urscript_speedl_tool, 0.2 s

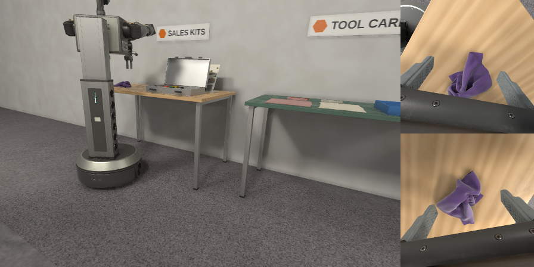R -731 6 2318, 0 100 0, -1 0 -100, 110. L -971 7 2320, 0 100 0, 1 0 100, 110. Base. Camera 1007, 1 28 96, 100 -4 0

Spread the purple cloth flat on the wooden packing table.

speedl(in_tool([0.000, 0.000, 0.000, 0.00, 0.00, 0.00]), a=5) # right
rq_move(1) # right
speedl(in_tool([0.003, 0.000, 0.000, 0.00, 0.00, 0.00]), a=5) # left
rq_move(0) # left
set_base([0.134, -0.004, -0.30])
